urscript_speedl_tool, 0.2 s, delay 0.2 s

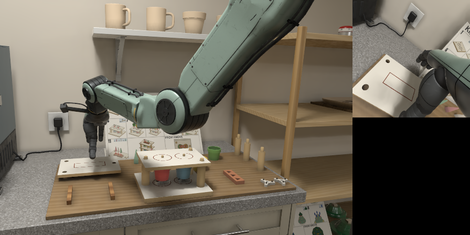R -287 333 977, 1 100 -1, -30 1 95, 115, tips 19 -37 132, 27 149 132, 5 149 133, -17 150 129. Base. Camera 426, 1 20 98, 100 -4 0

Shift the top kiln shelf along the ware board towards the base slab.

speedl(in_tool([0.007, 0.005, 0.051, 0.00, 0.00, 0.00]), a=5)
rq_move(0)
set_thumb([0.000, 0.000, 0.000])
set_index([0.000, 0.000, 0.000])
set_middle([0.000, 0.000, 0.000])
set_ring([0.000, 0.000, 0.000])
set_base([0.000, 0.000, 0.00])
